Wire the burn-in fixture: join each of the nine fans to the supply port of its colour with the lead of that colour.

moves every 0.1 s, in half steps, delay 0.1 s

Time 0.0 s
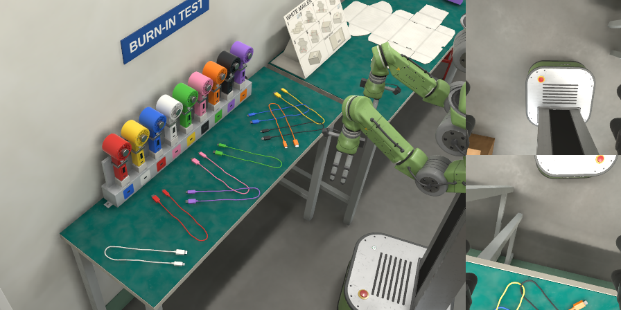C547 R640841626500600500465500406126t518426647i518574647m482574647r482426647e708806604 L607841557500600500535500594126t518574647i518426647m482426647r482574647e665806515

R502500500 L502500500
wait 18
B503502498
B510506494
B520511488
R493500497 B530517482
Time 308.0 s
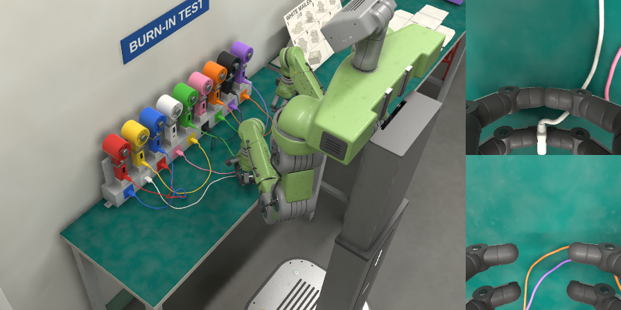C547 R564860644500600500440500420038t519473630i518527630m482527630r482472630e602820581 L526884573495600497462500592000t518506632i518495632m482489630r482509630e548830501

R468508439500440500500 L500512498t500493495i500512493
R470508443500426500500 L500508498t500499496i500504495m500503497r500498497
R472508449500422498500 Lt500512499i500489498m500492500r500510500
R475508454498422498500 Lt500519500i500479499m500485501r500517501
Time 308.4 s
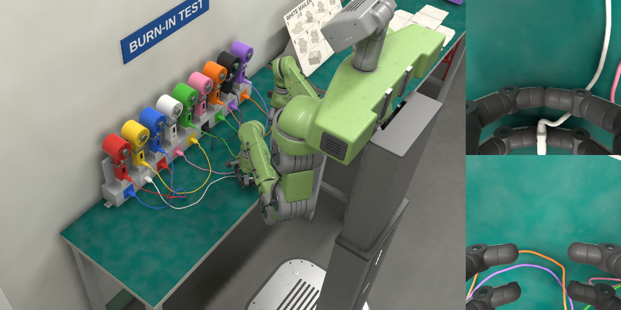C547 R557863631500600501481501402038t519473630i518527630m482527630r482472630e605820573 L526887573495600497462500592000t518507631i518495631m482489630r482509630e548830501

R473506458498422500500 L502498498t500519501i500479500m500483501r500518501
R474506460500422500500 L502496498m500489500r500511500
R474506462500422500500 L502494498r500505500
R474506462500422500500 L500486498t500501500m500499500r500501500
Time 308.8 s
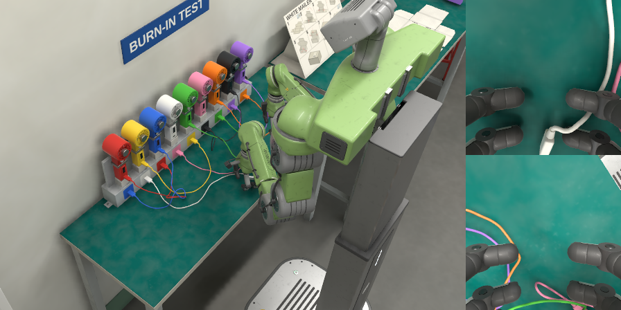C547 R551864622501600501538500408038t519473630i518527630m482527630r482472630e605819571 L526887573495600497462500592036t518527631i518475631m482473631r482526630e548830500

R475504464500422500500 L500472498t500500499
R477506464500422500500 L500452498
R479506463500422500500 L498440498
R481506463502422500500 L479458486500494500500
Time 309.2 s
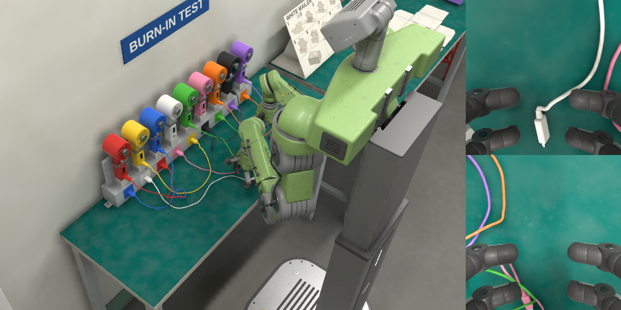C547 R545866615501600502583500444038t519473630i518527630m482527630r482472630e606818569 L526879573495600498462500592038t518527631i518473631m482473631r482527630e548828501

R481504463502424500500 L456482472500486500500
R481504463500424500500 L430494457500476498500
R481504463500422500500 L412494446502466498500
R482506461500422500500 L405492441502460500500
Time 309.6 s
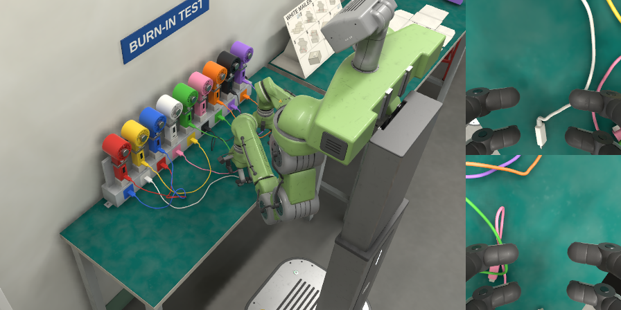C547 R541867607501600503600499497038t519473630i518527630m482527630r482472630e607817568 L514875567496600498450500587038t518527630i518473631m482473631r482527630e546828498

R484506460500422502500 L405494441500458500500
R486506462500422502500 L405494441500458500500
R488506462500422502500 L407492443500462502500
R488506458500422500500 L421494452498470502500
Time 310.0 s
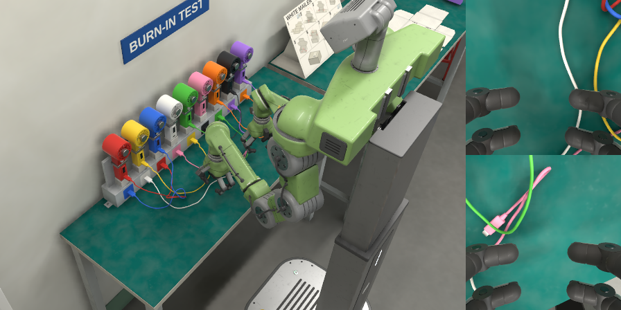C547 R537869599498600503585500552038t519473630i518527630m482527630r482472630e609816566 L494874555498600498427500568038t518527630i518473631m482473631r482527630e542827498

R488506458500422500500 L440494465498480502500
R486506458500422502500 L468496480
R485506456500422502500 L488498492
R485506454498422500500
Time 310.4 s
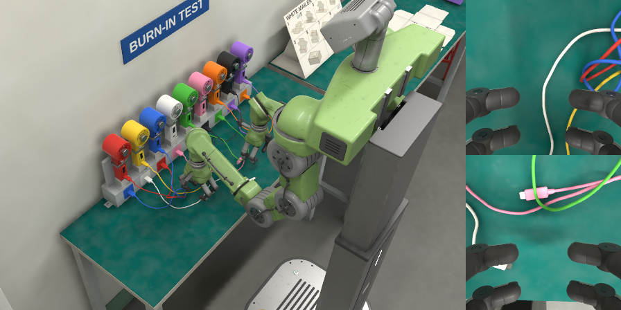C547 R534870592497600503549499587038t519473630i518527630m482527630r482472630e609815566 L483873549498600498419500558038t518527630i518473631m482473631r482527630e539827498

R483506452498424500500 L502498500500498500500
R476508452498424502500
R476510450498426502500 L502500500500500500500
R476508452498440502500
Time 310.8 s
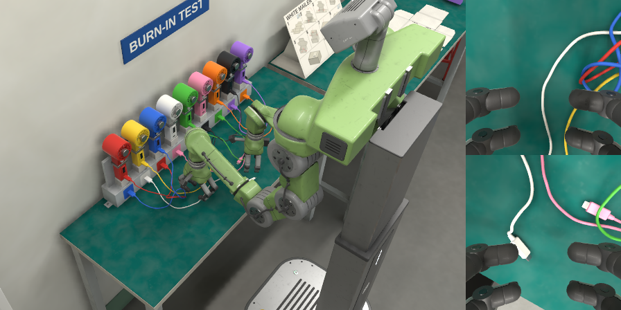C547 R530872582496600500494500600038t519473630i518527630m482527630r482472630e608814566 L483873549498600497418500558038t518527630i518473631m482473631r482527630e539827499

R480504459500458502500
R489502476500478500500
hold
R502500500
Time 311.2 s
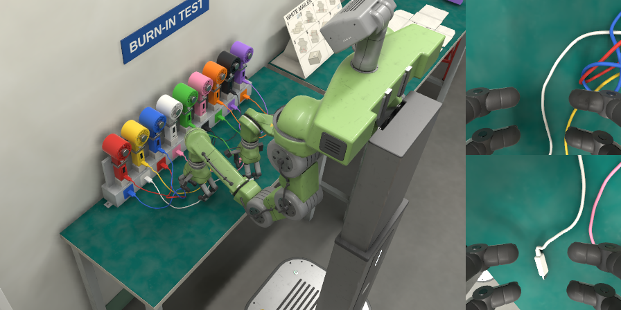C547 R525873573496600499461499592038t519473630i518527630m482527630r482472630e605814566 L483873549498600497419500558038t518527630i518473631m482473631r482527630e539827498

hold
hold
hold
L502498500
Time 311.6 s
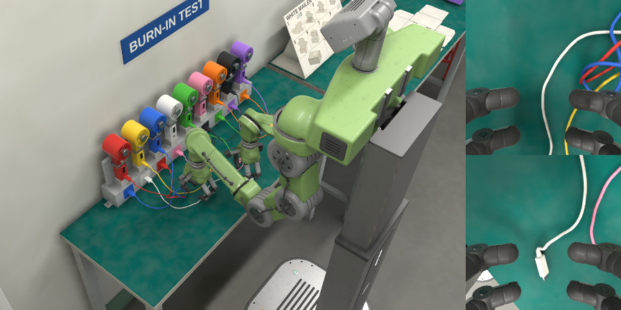C547 R526873574495600498462500592038t519473630i518527630m482527630r482472630e605814566 L483873549498600497419500558038t518527630i518473631m482473631r482527630e539827498

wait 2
R511504502500500498500t500502500i500497500m500498500r500503500 L505506505500496500500t500497500i500503500m500503500r500497500
R522508506501498496500t500504500i500495500m500495500r500505500 L510514510500492500500t500495500i500505500m500505500r500495500
R533514512505498493500 L515522513500486500500t500495500m500505500
R538520515504496491500t500503500i500495500m500495500r500505500 L517528513500482500500i500505500m500505500r500495500
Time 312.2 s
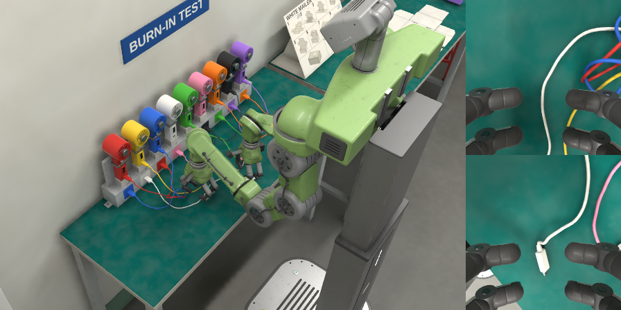C547 R528874574497600499461500592032t519476630i518524630m482525630r482476630e606814566 L484875550498600497416500555032t518524630i518476630m482476631r482524630e539827499

R535532513506496489500t500502500m500496500 L513532512500480502500t500498500i500505500m500505500r500495500
R528538509506496489500t500502500 L510534508500480502500t500498500
R517536505502498491500t500499500m500499500 L505532505t500497500
R509528502t500501499i500495499m500496499r500505499 L502524502502494500500t500497500i500502500m500503500r500497500
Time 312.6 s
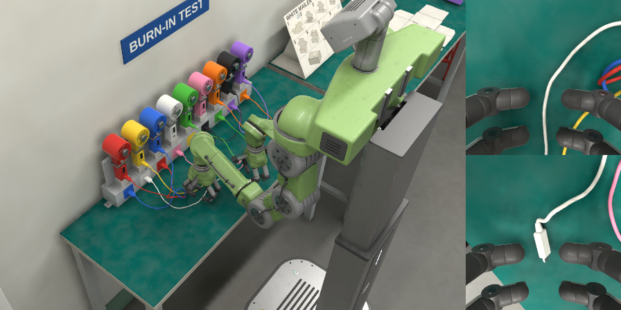C547 R535882577505600503459500591026t519478631i518520630m482520630r482479630e608815566 L487882552498600496409500543024t518521630i518482630m482481631r482519630e540829499

R506526499t500503500i500498500m500498500r500502500 L502522500t500496500
R504524497t500502499i500497499m500497499r500503499 L502524498t500499499i500503499m500503499r500497499
R502518498t500501501i500499501m500499501r500501501 L502518498t500499500i500501500m500501500r500499500
R500510500t499500500i500499500m500499500r500501500 L502510498t500499499i500502499m500503499r500498499
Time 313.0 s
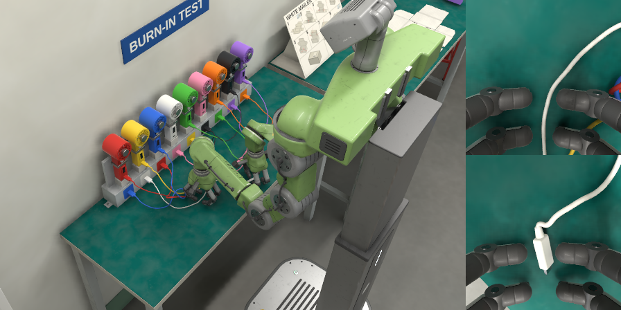C547 R536887577506600502459501591021t519480630i518517630m482518630r482482630e608816566 L487888553499600497409500541018t518518630i518484630m482484630r482516630e540830499

Rt500503499i500495498m500496498r500505498 Lt500496499i500506498m500506498r500494498
Rt500501500i500500501m500500501r500500501 L502502500t500499501i500499501m500499501r500501501
Rt500503500i500497499m500497499r500503499 Lt500500501i500498501
R502500500502500500500t500505499i500494498m500493498r500506498 Lt500499501i500501502m500501502r500499502
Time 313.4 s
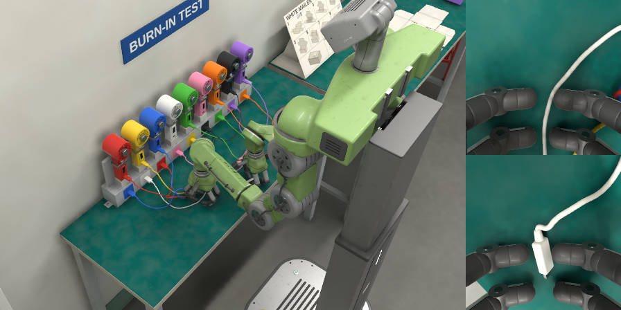C547 R536888577506600502459500591016t518482630i518515629m482516630r482484630e608817566 L487888553498600497409500541015t518516630i518485630m482486629r482514629e541830498

Rt500507497i500491495m500490495r500510495 Lt500496500i500504500m500503501r500497501
Ri500491496m500491496r500509496 Lt500495500i500505500r500496501
Rt500505499i500493498m500494498r500507498 Lt500495500i500505500m500505500r500495500
Rm500496500 Lt500496500i500505500r500495500
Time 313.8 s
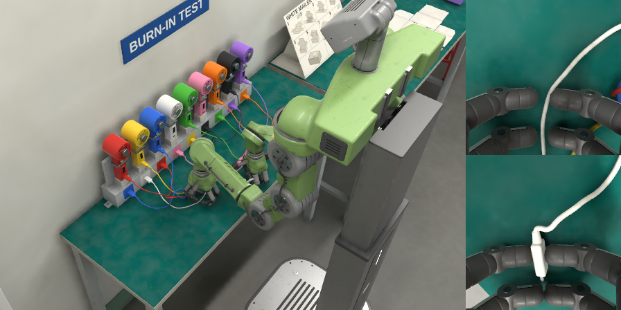C547 R536888577506600503459500591005t518487627i518508627m482507626r482493626e608817566 L487888553498600498409500541007t518511630i518489630m482488630r482512630e540830498

Rt500505500i500494499m500496500r500504500 Lt500497500i500505500m500504500
Rt500506499i500492497m500495499r500505499 Lt500496500i500505500m500504501r500496501
Rt500506498i500491496m500494498r500506498 Li500505500m500504501r500496501
Rt500506497i500490495 Lt500501500i500505500m500504501r500495501
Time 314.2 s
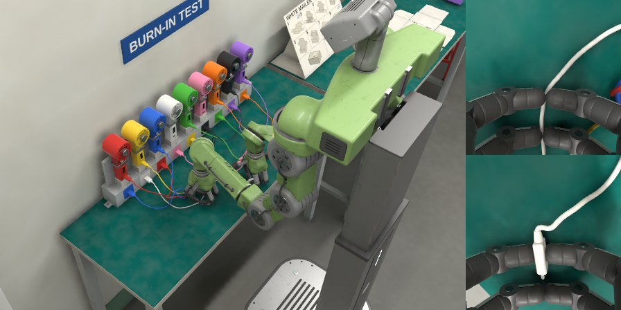C547 R536888577506600503459500591003t518489629i518508629m482506628r482494628e608817566 L486888553498600498409499541000t518508631i518494631m482492630r482507631e540830498

Rt500507497m500493497r500507497 Li500506500m500505500r500495500
Li500505499m500506499r500494499
Lm500504499r500496499
Lt500495497i500504496m500506496r500494496
Lt500493496i500508494m500509494r500490494
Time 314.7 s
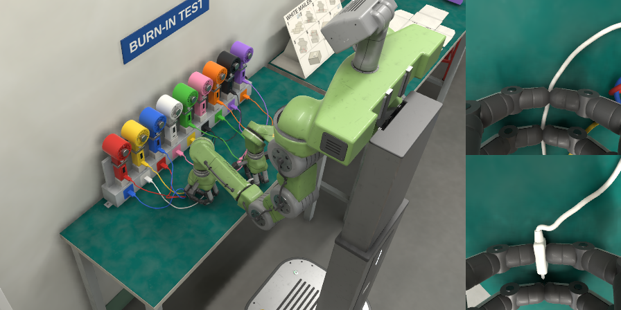C547 R536888577506600503459500591003t518489629i518508629m482506629r482494629e608817566 L487888553498600498409499541000t518510631i518497631m482493631r482507631e540830498

Lt500491495i500511492m500512492r500487492
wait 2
R500496500 L504500497
R500492500 L504496497
R502490500 L502492498
R502490500 L502488500
hold
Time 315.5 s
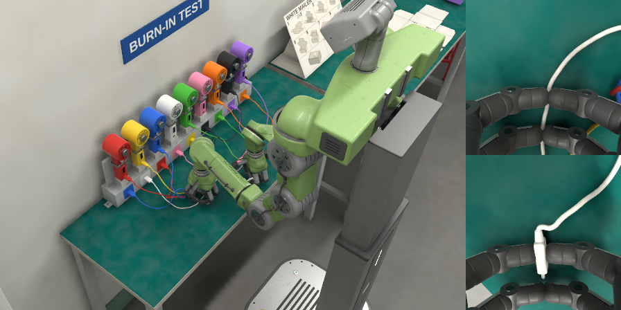C547 R536887577506600503459500591003t518489630i518508630m482506629r482494629e608817566 L487887553499600497409500541000t518510631i518497631m482493631r482507632e541830498

hold
hold
hold
hold
Rt500506497i500489493 L500498490500508500500
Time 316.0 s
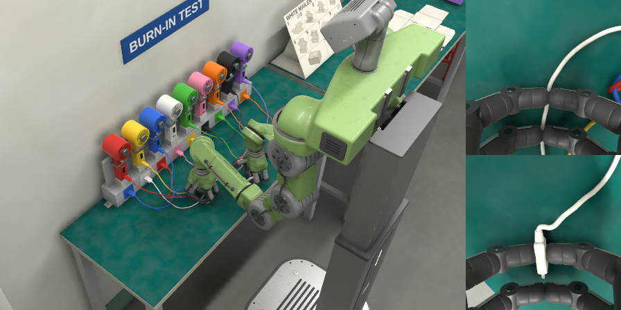C547 R536886577506600503459500591003t518489630i518508630m482506629r482494629e608816566 L487886553498600497409500541000t518510631i518497631m482493631r482507632e541830498

R502498498 L500496482500518500500
L501496473500530500500
L502496469500540500500
L502498467498544500500
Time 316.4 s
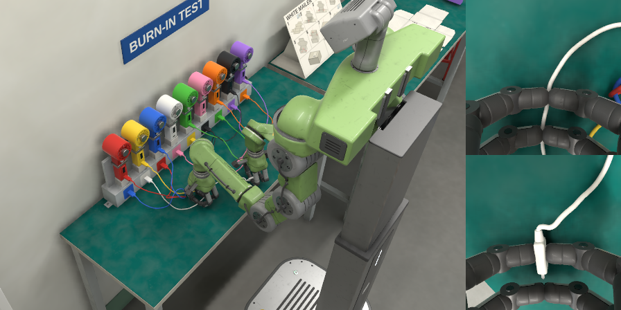C547 R536886577506600503459500591003t518489630i518508630m482506629r482494629e608816566 L487886548498600498419500559000t518510631i518497631m482493631r482507632e543830495

L502498467498542500500
L501498471500534500500
L502498477500524500500
L502498487500512500500
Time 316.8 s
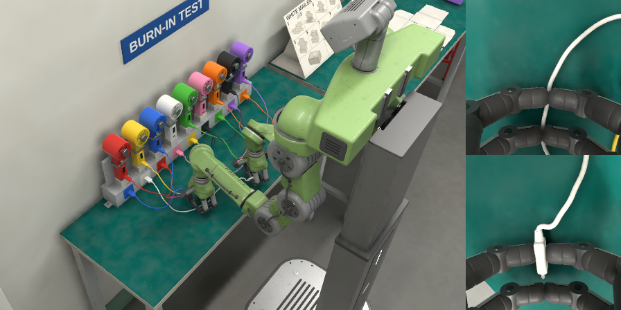C547 R536886577506600503459500591003t518489630i518508630m482506629r482494629e608816566 L486885542498600498435500576000t518510631i518497631m482493631r482507632e545830493

hold
hold
hold
L500498498
L497498494
